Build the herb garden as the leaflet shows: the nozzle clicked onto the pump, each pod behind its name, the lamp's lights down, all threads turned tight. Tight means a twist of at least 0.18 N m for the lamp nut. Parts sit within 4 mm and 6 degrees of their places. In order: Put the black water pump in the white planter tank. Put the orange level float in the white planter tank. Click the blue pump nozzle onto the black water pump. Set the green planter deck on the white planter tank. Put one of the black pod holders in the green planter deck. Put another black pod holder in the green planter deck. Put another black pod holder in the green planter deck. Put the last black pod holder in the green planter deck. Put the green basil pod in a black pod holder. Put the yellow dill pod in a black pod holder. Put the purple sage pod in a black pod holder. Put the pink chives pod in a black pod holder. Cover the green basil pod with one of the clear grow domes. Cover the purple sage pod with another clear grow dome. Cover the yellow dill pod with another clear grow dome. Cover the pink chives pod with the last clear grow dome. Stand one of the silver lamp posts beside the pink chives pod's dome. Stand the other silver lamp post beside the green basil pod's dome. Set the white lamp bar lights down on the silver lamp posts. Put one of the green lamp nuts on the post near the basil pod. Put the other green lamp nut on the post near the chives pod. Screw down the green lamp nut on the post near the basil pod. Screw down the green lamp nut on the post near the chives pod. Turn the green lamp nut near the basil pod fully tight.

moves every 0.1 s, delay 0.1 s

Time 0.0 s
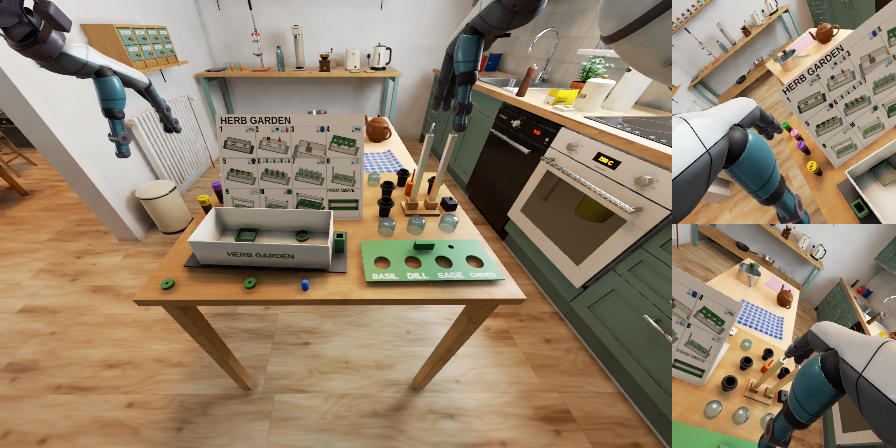C541 R558530367500600500511500599119t521486652i530630654m506630655e641524282 L403542371500600500488500401119t522514652i530370654m506370654e345556272

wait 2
R500501500 L500501500
Re501498499 Le499497497
hold
Re501495497 Le498493495
Re501495497 Le498492494
Re502493496 Le498490493
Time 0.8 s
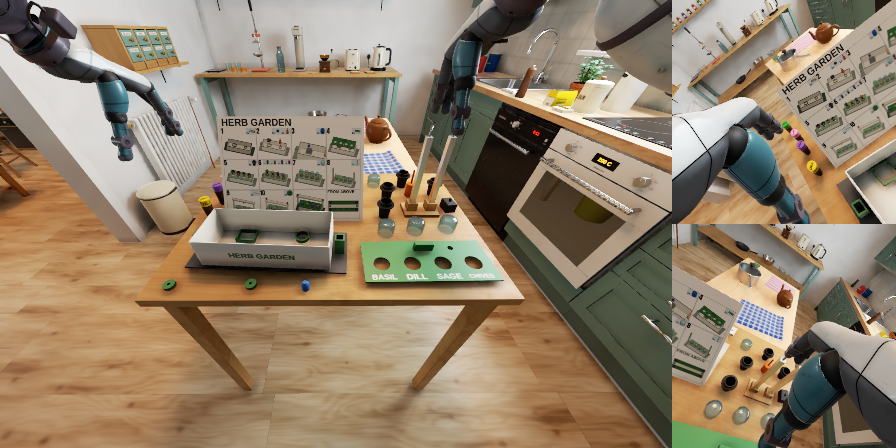C541 R558532367500600500512500599119t521486652i530630654m506630655e642525281 L403545372500600500488500401119t522514652i530370654m506370654e344556271

R500502500e502494496 L500502500e497491492
Re502493496 Le497489492
Re502492496 Le497488491
Re502491496 Le497486490
Re502490495 Le497485490
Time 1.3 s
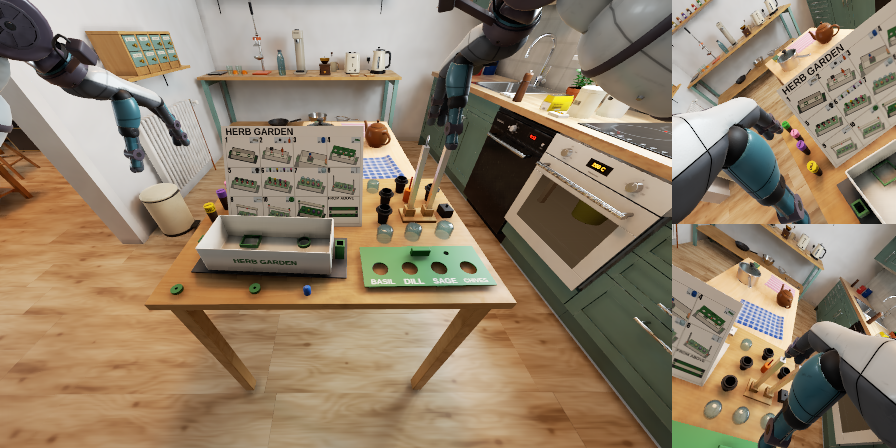C541 R558539369500600500512500599119t521486652i530630654m506630655e643528281 L403552374500600500488500401119t522514652i530370654m506370654e343558269

Re502490495 Le497484490
Re502489495 Le496484490
R500501501e502490495 L500501500e497485491
Re502490495 Le497484491
Re502489495 Le497483491
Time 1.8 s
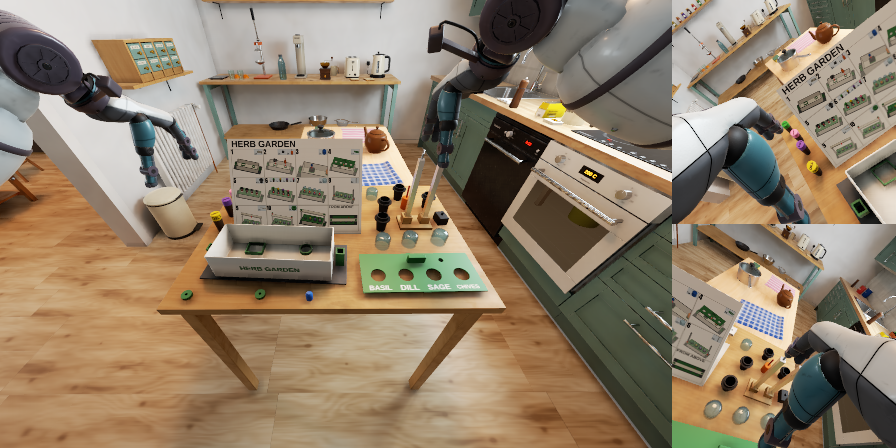C541 R558551372500600500511500599119t521486652i530630654m506630655e644533281 L404563376500600500488500401119t522514652i530370654m506370654e342560266

R500501500e502490495 Le498485492
Re501489495 Le498484492
R500501500e501488495 L500501500e498482491
Re501487494 Le498481491
Re501485494 Le498480491
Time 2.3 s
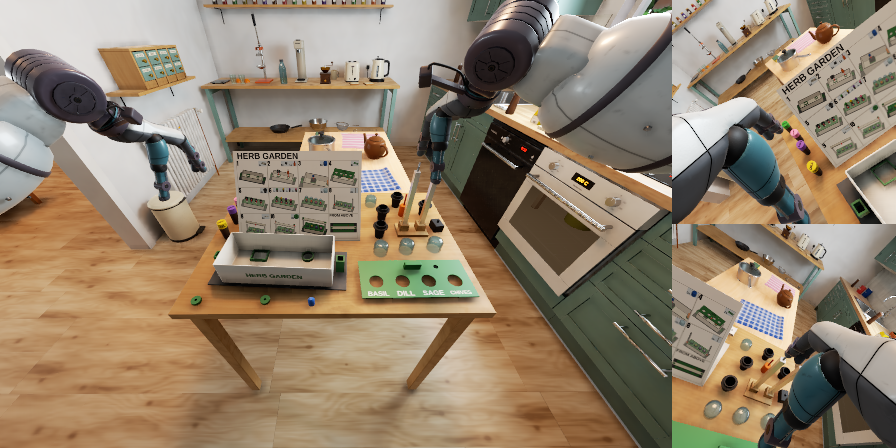C541 R559562375500600500511500599119t521486652i530630654m506630655e645538281 L404575379499600500488500401119t522514652i530370654m506370654e341562264

Re501485494 Le498480492
Re501487494 Le499482493
Re500486494 Le499482493
Re500485494 Le500482493
Re499484494 Le500482493
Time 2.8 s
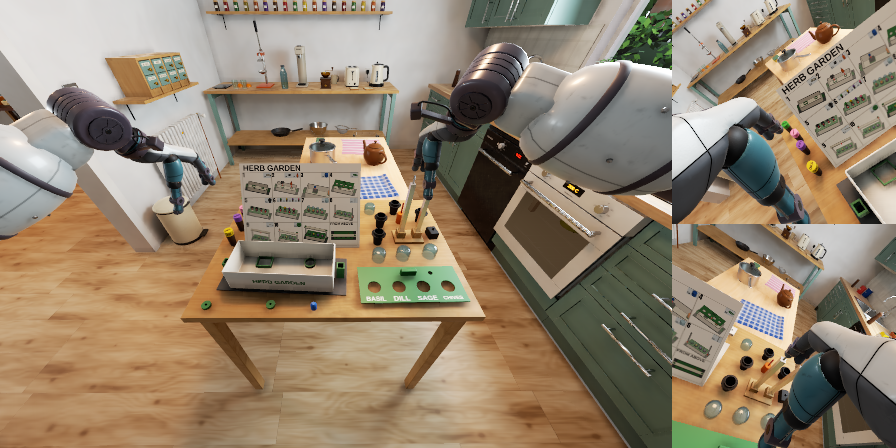C541 R559573378500600500511500599119t521486652i530630654m506630655e646543282 L404586382499600500488500401119t522514652i530370654m506370654e341565265

Re499484493 Le500482494
Re499484493 Le501483494
R500500500e498483493 Le502483494
Re497481492 L500499500e502482494
R500500500e497483493 Le502485495
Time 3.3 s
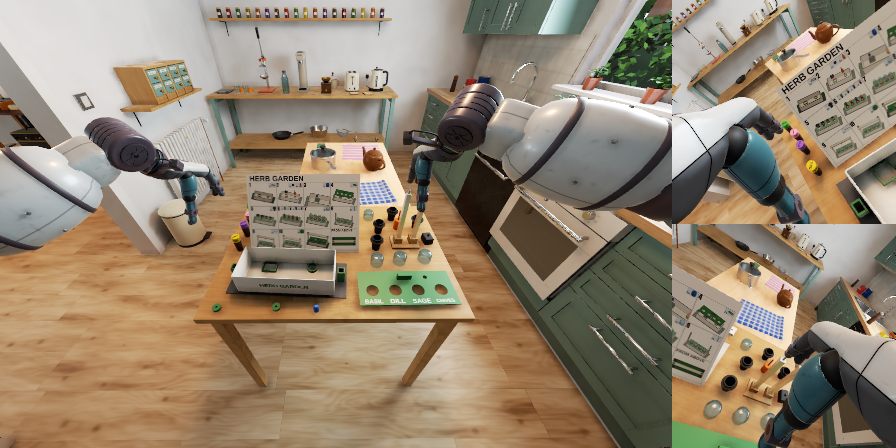C541 R560588385500600500511500599119t521486652i530630654m506630655e646547284 L405601389500600500488500401119t522514652i530370654m506370654e342569267

R501500500e498487495 Le502489496
R500500500e498491496 L500500500e501492497
Re498491496 Le501493498
R500497500
Re499495497 L501499499e501496498
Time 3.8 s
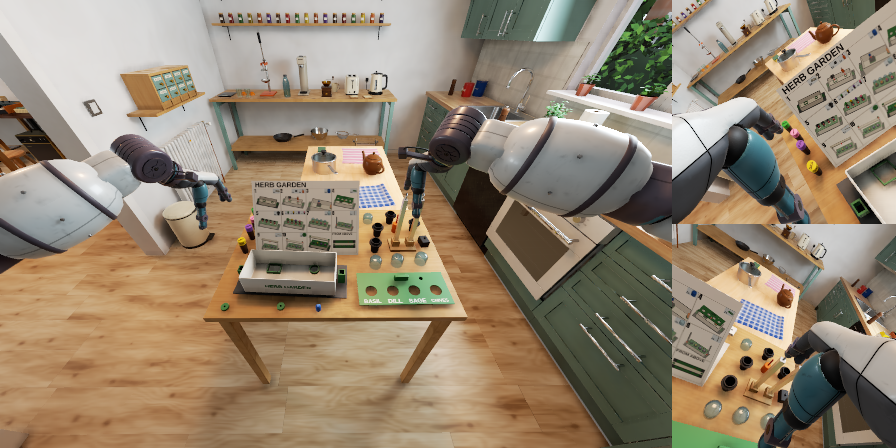C541 R561596390500600500511500599119t521486652i530630654m506630655e645550288 L406609395499600500488500401119t522514652i530370654m506370654e344573271

R500499499 L501498499e501496499
L500495501
hold
hold
hold
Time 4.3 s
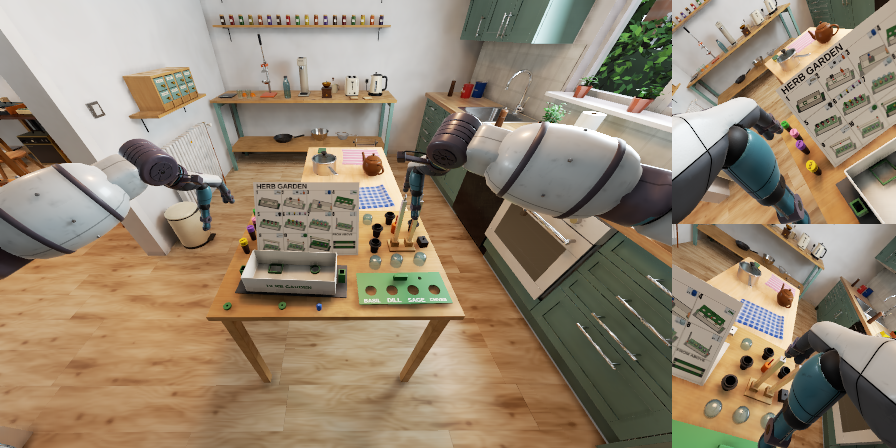C541 R561599391500600499511501599119t521486652i530630654m506630655e645551288 L406611396499600500488500401119t522514652i530370654m506370654e344574273

hold
R500499500 L502493497
L505486493500502500500
L511481484500504500500
L517480475500506500500
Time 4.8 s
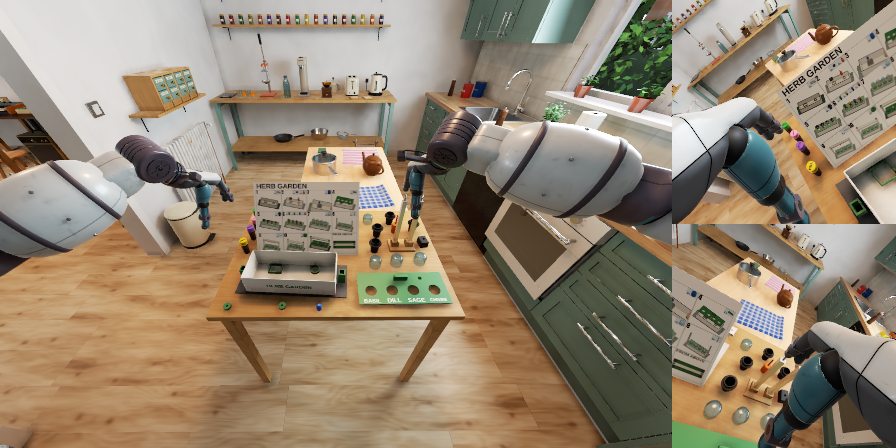C541 R561598392500600500511500599119t521486652i530630654m506630655e645551288 L407607394499600500486500401119t522514652i530370654m506370654e343572271

L519478467500508500500
L518475464500510500500
L517474465500509499500
L515476469499507499500
L511484477499505500500
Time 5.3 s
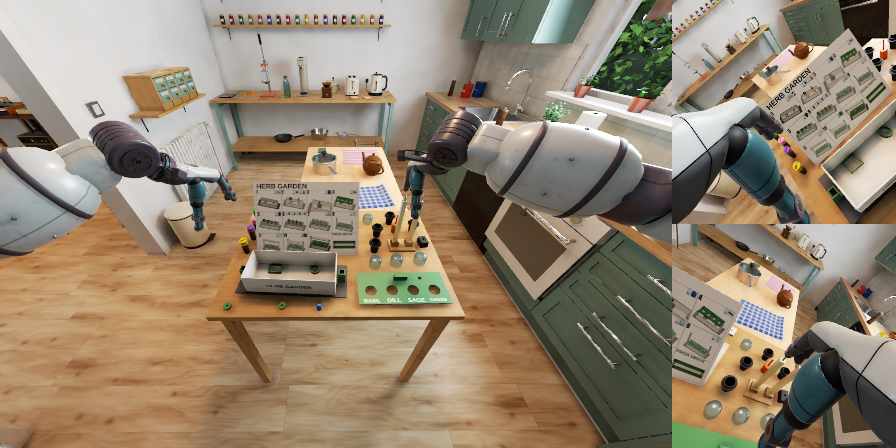C541 R561598392500600500511500599119t521486652i530630654m506630655e645551289 L417595377499600501472501404119t522514652i530370654m506370654e338562264

L507491484
L503497492499501499500
hold
hold
hold
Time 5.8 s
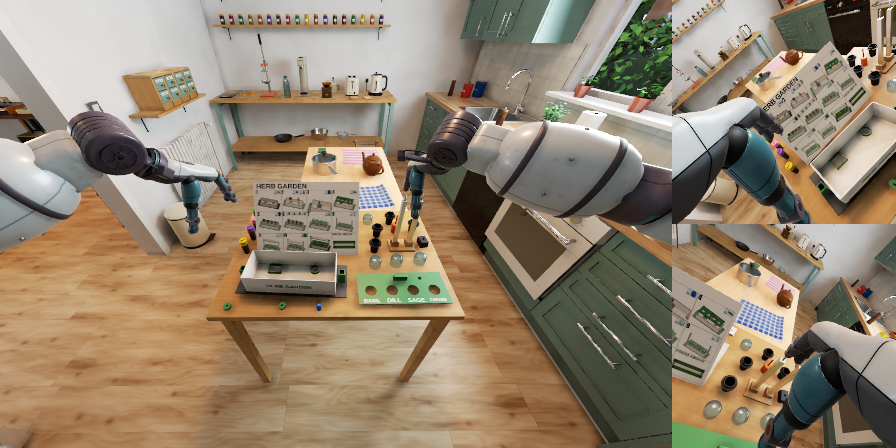C541 R561598392500600500511500599119t521486652i530630654m506630655e645551288 L419592371500600500468500405119t522514652i530370654m506370654e337560261

hold
hold
Ri502500500m501500500
Ri503500500m502500500
Ri503500500m503500500
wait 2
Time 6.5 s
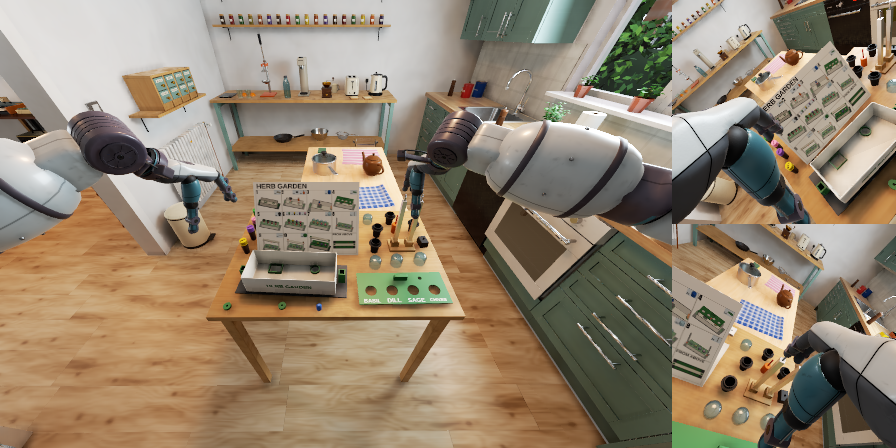C541 R561598392500600500511500599119t521486652i533629654m508630655e645551288 L419592371500600500468500405119t522514652i530370654m506370654e337560261

hold
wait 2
B507497502
B518491507
B531484512
B542479515
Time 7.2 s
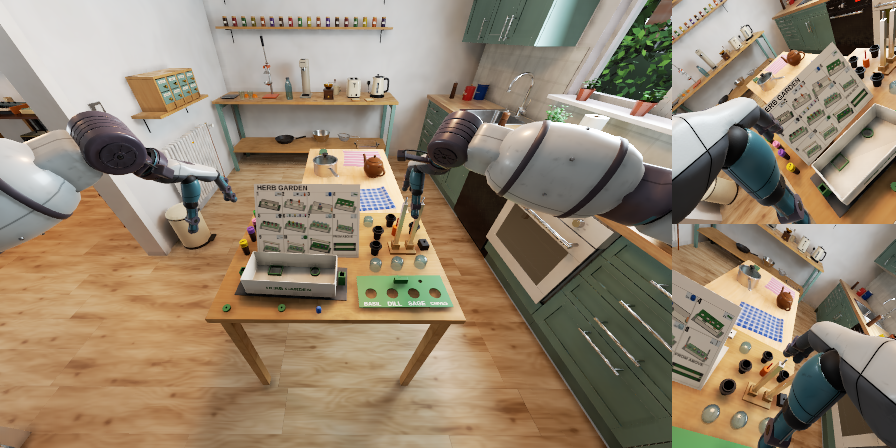C540 R561597392500600500511499599119t521486652i533629654m509630655e647551290 L420591371500600501468501405119t522514652i530370654m506370654e338560263

B550475518
B555473520
B556472520
B553474519
B547477517
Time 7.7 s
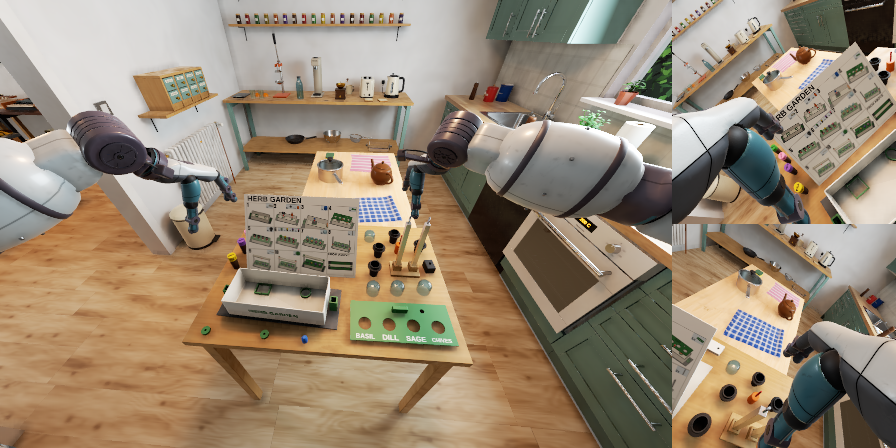C541 R561598391500600500511500599119t521486652i533629654m509630655e645551288 L419592371500600500468500405119t522514652i530370654m506370654e336560261

B539481514
B528486510
B515492506
hold
hold
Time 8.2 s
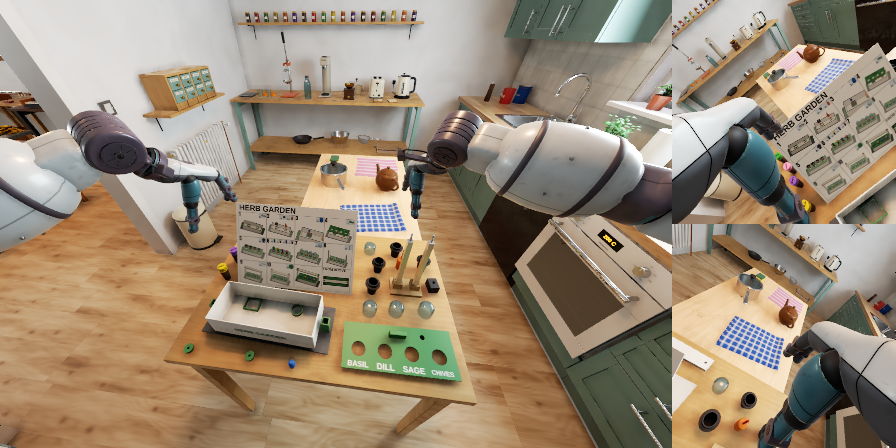C541 R561599391500600499511501599119t521486652i533629654m509630655e645550287 L419592371499600500468500405119t522514652i530370654m506370654e336560260

hold
hold
hold
hold
hold
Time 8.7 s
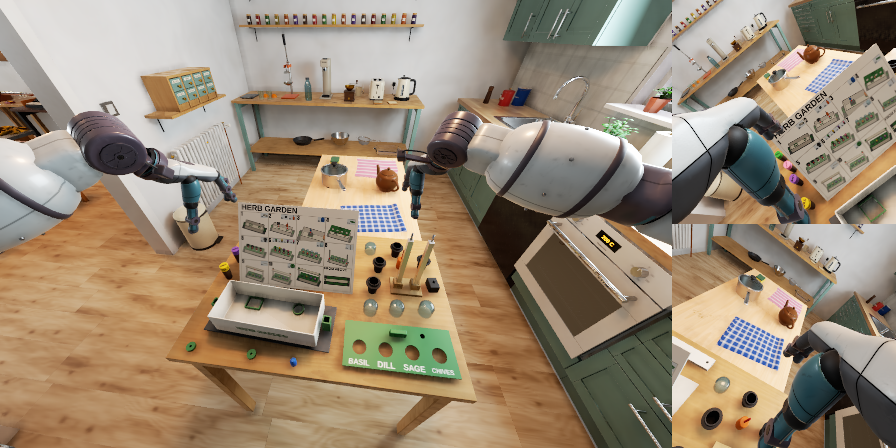C541 R561598391500600500511500599119t521486652i533629654m509630655e645551288 L419592371500600500468500405119t522514652i530370654m506370654e337560261

hold
hold
hold
R500492501500497500500t500501501i500496501m500498500
R500482501500493500500t500505501i500492501m500495500
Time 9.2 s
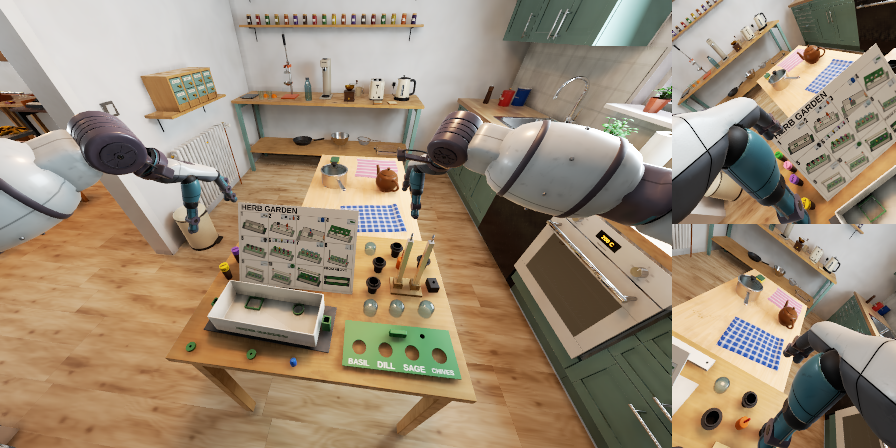C541 R561597392500600500510500600119t521487652i533628654m509630654e646550288 L419592371500600500468500405119t522514652i530370654m506370654e337560261

R500471500500488500500t500508501i500490500m500492500
R500466499500484499500t500509501i500490500m500490500
R500463499500482499500t500510500i500491500m500490500e505484495
R500465500500482500500t500510500i500490500m500489500e504485496
R501470500500483500500t500510500i500490500m500489500e503489496
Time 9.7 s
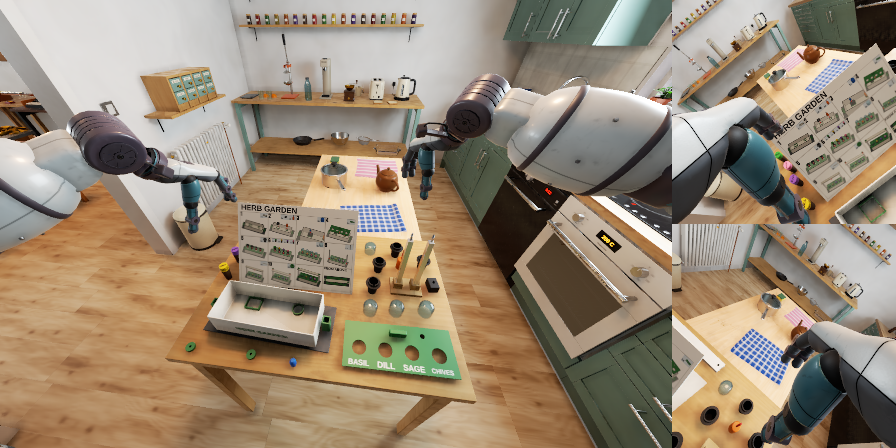C541 R561579392502600500482500598091t522502653i533611655m509615654e648543286 L419591371500600500468500405119t522514652i530370654m506370654e337560262

R502474499500484500500t500510500i500490500m500489500e502492497
R504479496500486500500t500511500i500495500m500490500e504494495
R507484491500486500500t500510500i500495500m500495500e507497491
R512486486500485500500t500503500i500496500m500495500
R516488482500483500500t500503500m500496500
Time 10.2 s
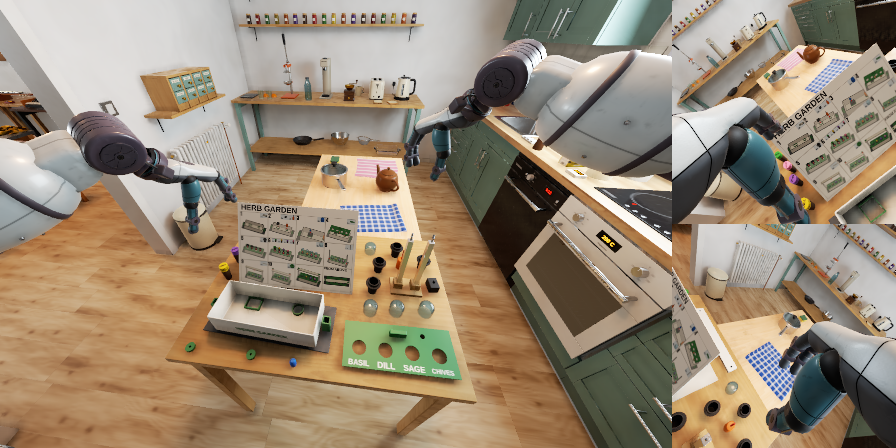C541 R563569389502600501457500590065t522516653i533601655m509602655e649541284 L420592371500600500468500405119t522514652i530370654m506370654e337560261

R518494480500482500500t500503500m500497500
R519496480500481500500t501515498i500493499m500493498
R518498481500481500500t500501500i500499500m500499500
R518501482499481499500
R518502482499481499500
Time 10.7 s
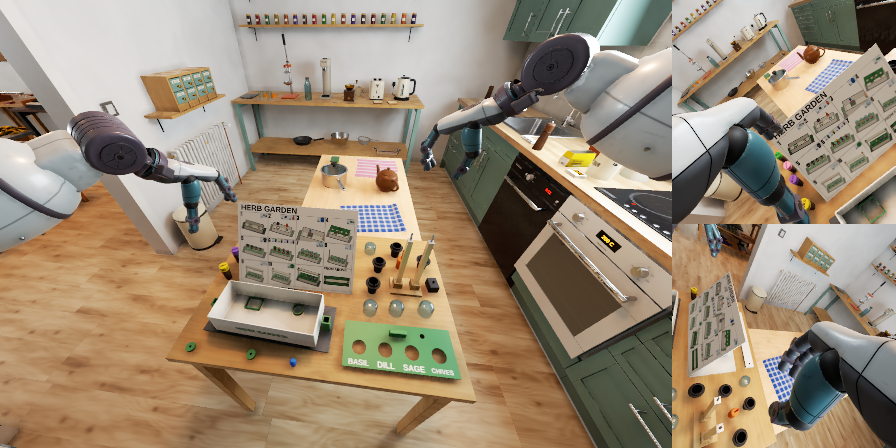C541 R572566379502600503429499571053t522522653i533596654m509596654e656543274 L419592371500600500468500405119t522514652i530370654m506370654e337560261

R518503482499481500500e508503486
R518505482500481500500
R519506483500481500500
R518509485499481499500
R518512487499482499500
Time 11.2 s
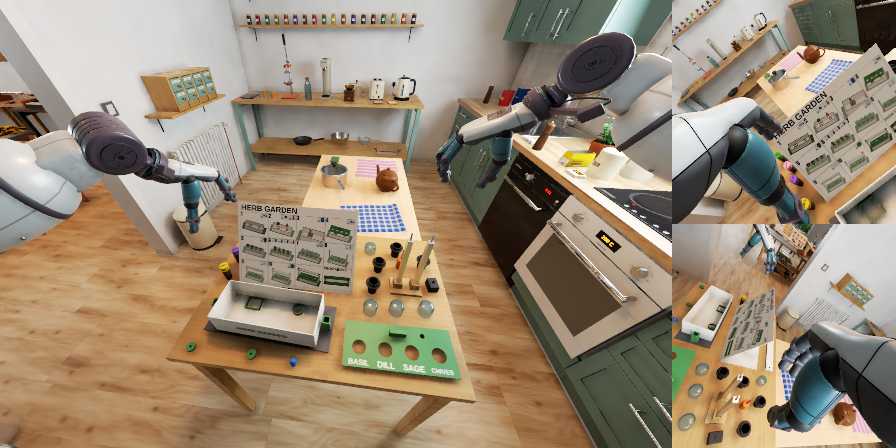C541 R583569369501600505408499539059t522518653i533598655m509598655e660546267 L419592371500600500468500405119t522514652i530370654m506370654e337560262

R515513490500482500500
R514516492500482500500
R512518495500483499500
R509519499499484499500e496505507
R505521503499483499500e494505512
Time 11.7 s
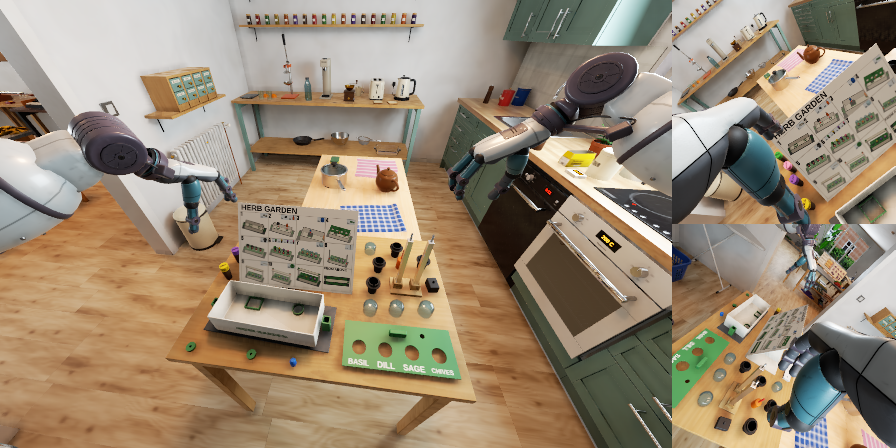C541 R589576365500600507401499510059t522518653i533598655m509598655e661550266 L419592371500600500468500405119t522514652i530370654m506370654e337560262

R502523504500482499500
R501525503500481500500
R500522503501482500500
R500524501500482500500
R500524500500481499500
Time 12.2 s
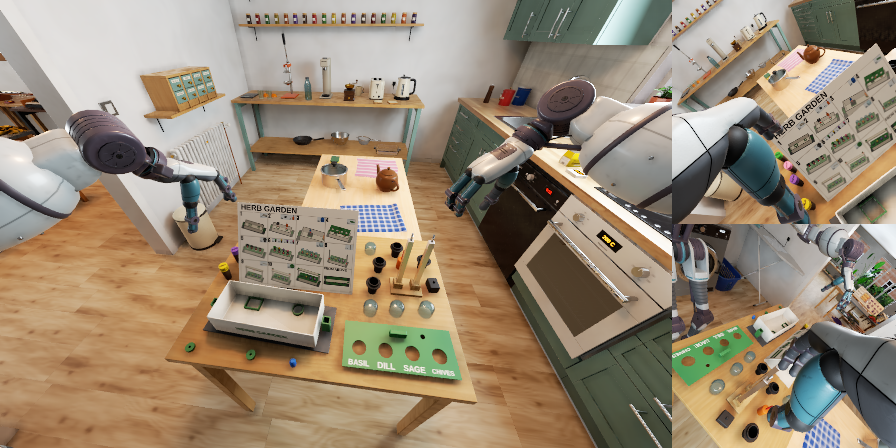C541 R590588366497600507403499477059t522518653i533598655m509598655e657554272 L419591371500600500468500405119t522514652i530370654m506370654e337560261

R500524500501481499500
R500525500501482500500e491505512
R500525500500482500500
R500525500500481500500
R500527500500481500500
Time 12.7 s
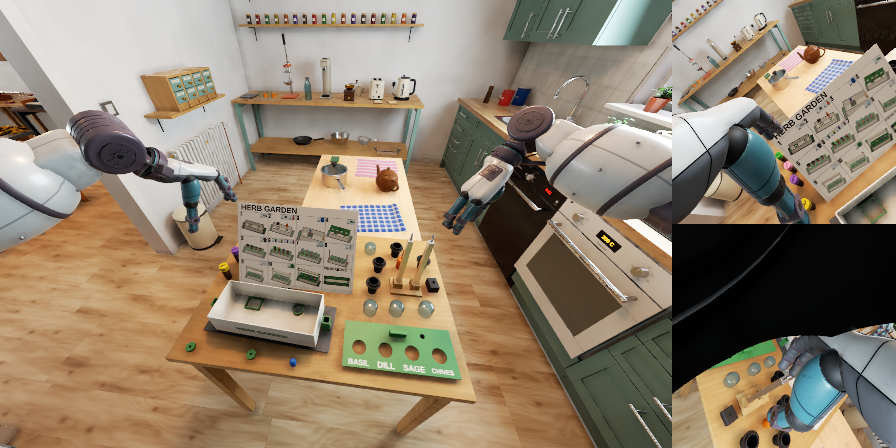C541 R590601367494600507417499445059t522518653i533598655m509598655e652559279 L419591371500600500468500405119t522514652i530370654m506370654e337560262

R501527501501481500500
R500527501501481500500
R500528500500482499500
R500528500500482499500e489507512
R500528501500481500500e490499512
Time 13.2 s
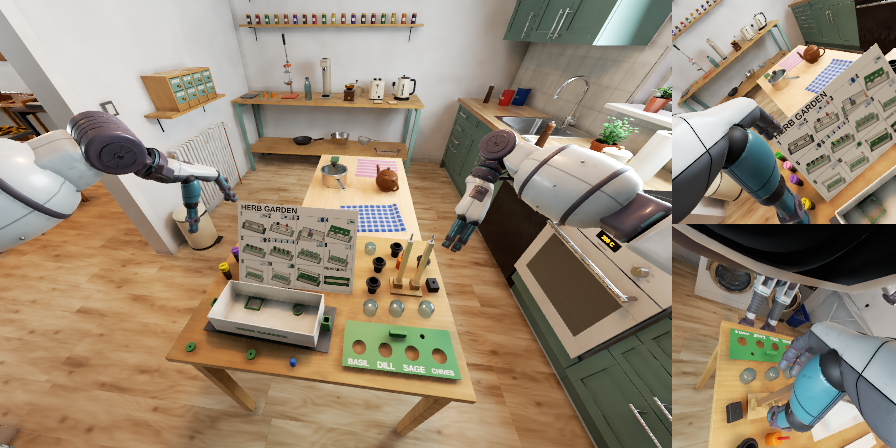C541 R590616367491599505441499419059t522518653i533598655m509598655e646565285 L419592371500600500468500405119t522514652i530370654m506370654e337560261

R500529501501481500500e491496512
R500530500501481500500e491494511
R500533500500481500500e490496512
R500534501500482500500e489501512
R500538500500482500500e488510510
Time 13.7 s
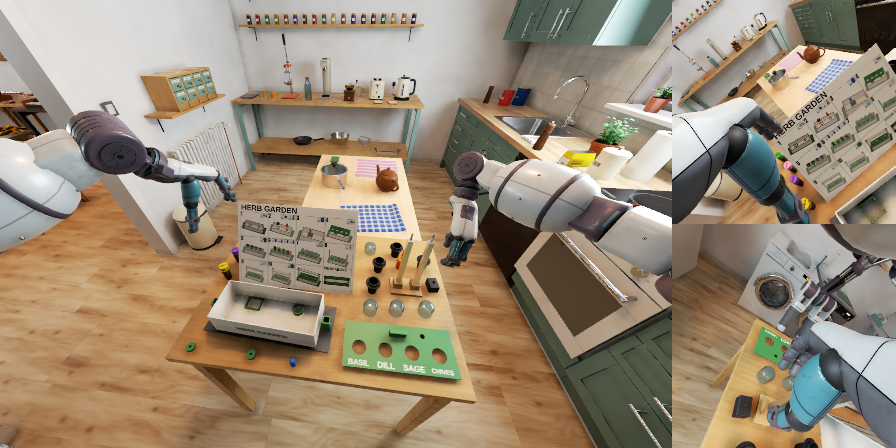C541 R591632367489599503473499404059t522518653i533598655m509598655e641564291 L419591371500600500468500405119t522514652i530370654m506370654e337560262

R500540501501482500500e487514508
R500544501501487500500e488516507
R500546500500494500500e489518505
R500540499500498499500
R500525501
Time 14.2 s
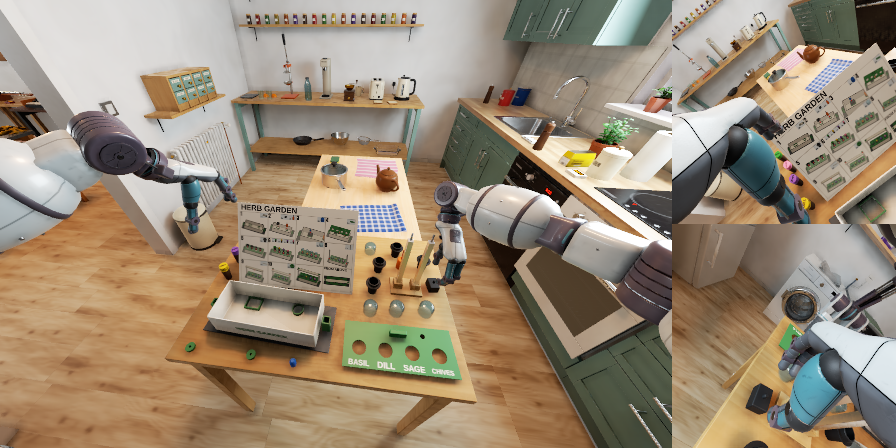C541 R590655366487599499495499400059t522518653i533598655m509598655e634572296 L419592371500600500468500405119t522514652i530370654m506370654e337560261

R500513500
hold
hold
hold
R500507500500498500500
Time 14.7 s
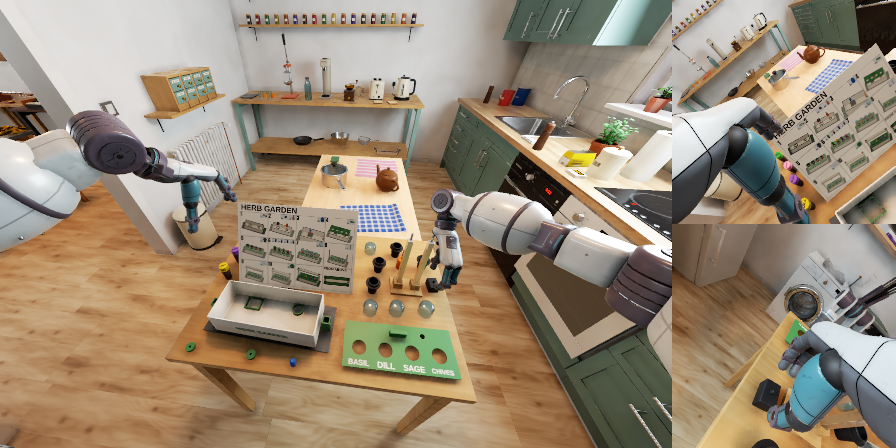C541 R590660367488599500496500400059t522518653i533598655m509598655e632575296 L419591371500600500468500405119t522514652i530370654m506370654e337560261

R499513500500496500500
R499517499500496500500
R499517500501497500500
R499517500
R500514500
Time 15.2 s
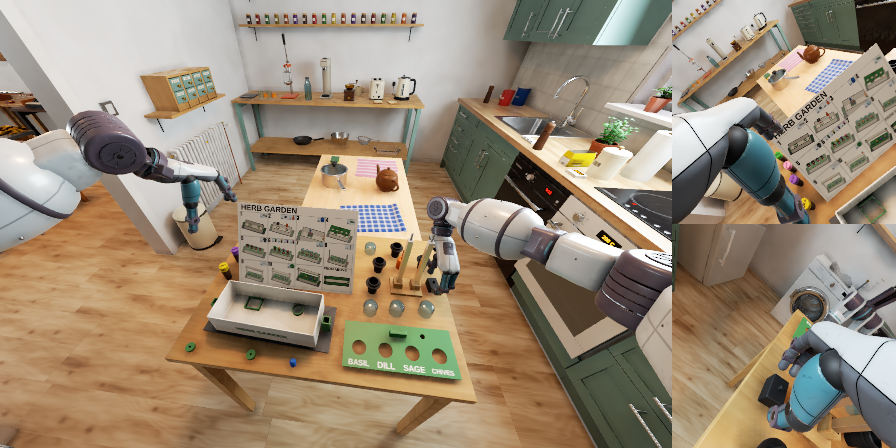C541 R590668366488599500501500400059t522518653i533598655m509598655e630579297 L419591371500600500468500405119t522514652i530370654m506370654e337560261

R501508500500500500500
R500502500
hold
hold
Rt500501500i500498500m500498500
